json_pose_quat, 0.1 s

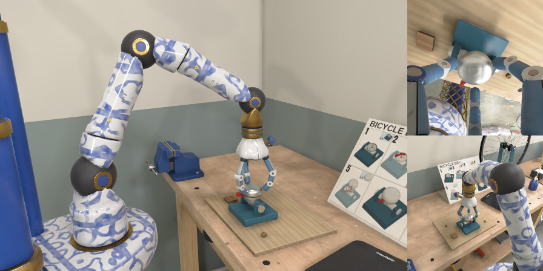R 439 -211 110, 0 0 -100, -53 -85 0, 59, tips 0 -38 146, 33 19 146, -33 19 146. Base. Camera -309 -766 527, 68 68 -27, 70 -71 -4
{"arm": {"position": [0.439, -0.211, 0.110], "rotation": [0.001, 0.962, -0.274, -0.001], "gripper": 0.059, "thumb": [0.000, -0.038, 0.146], "index": [0.033, 0.019, 0.146], "middle": [-0.033, 0.019, 0.146]}, "base": [0.000, 0.000, 0.000]}

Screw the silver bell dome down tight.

{"arm": {"rotation": [-0.004, 0.999, -0.033, 0.001], "thumb": [0.000, -0.037, 0.146], "index": [0.032, 0.020, 0.146], "middle": [-0.033, 0.018, 0.146]}}
